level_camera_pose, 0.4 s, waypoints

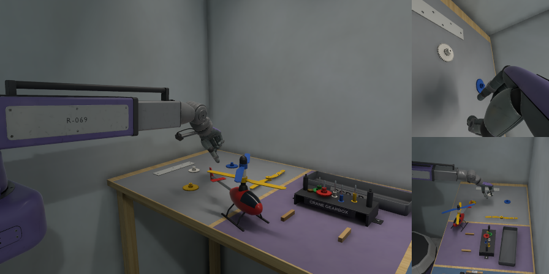R 31 317 1071, 42 91 0, 1 -1 100, 15, tips 14 24 122, 15 71 123, 7 36 87, -8 31 78, -18 32 70. Base. Camera 399, -1 22 98, 100 3 0
R508579518542591500501499600015t500500500i500500500m500500500r500500500l500500500 B500500500

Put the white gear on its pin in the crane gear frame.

R487585537540591514466500594015r500500499l500501500
